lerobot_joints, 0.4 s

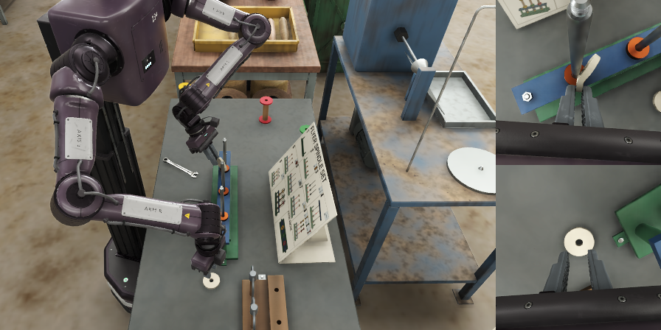R joints 37 60 -68 89 -63 -23 118, 394 -336 73, -2 1 -100, 18 98 0, 24. L joints 72 11 -132 119 -57 -67 2, 285 42 127, 50 -11 -86, -21 -98 0, 8. Torso joints 872. Base. Camera 642 -888 1124, -18 68 -72, 96 27 2
{"right_j1.pos": 36.6, "right_j2.pos": 59.7, "right_j3.pos": -68.0, "right_j4.pos": 88.8, "right_j5.pos": -63.0, "right_j6.pos": -22.9, "right_j7.pos": 118.4, "right_grip.pos": 21, "left_j1.pos": 72.4, "left_j2.pos": 10.9, "left_j3.pos": -132.0, "left_j4.pos": 118.6, "left_j5.pos": -56.8, "left_j6.pos": -66.6, "left_j7.pos": 1.9, "left_grip.pos": 7, "t1.pos": 871.8, "forward.pos": 0.0, "left.pos": 0.0, "turn_left.pos": 0.0}

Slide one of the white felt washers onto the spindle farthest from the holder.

{"right_j1.pos": 36.5, "right_j2.pos": 59.7, "right_j3.pos": -68.0, "right_j4.pos": 88.8, "right_j5.pos": -62.9, "right_j6.pos": -22.9, "right_j7.pos": 118.4, "right_grip.pos": 21, "left_j1.pos": 68.9, "left_j2.pos": 11.0, "left_j3.pos": -127.9, "left_j4.pos": 117.6, "left_j5.pos": -63.1, "left_j6.pos": -68.6, "left_j7.pos": 4.1, "left_grip.pos": 4, "t1.pos": 871.9, "forward.pos": 0.0, "left.pos": 0.0, "turn_left.pos": 0.0}
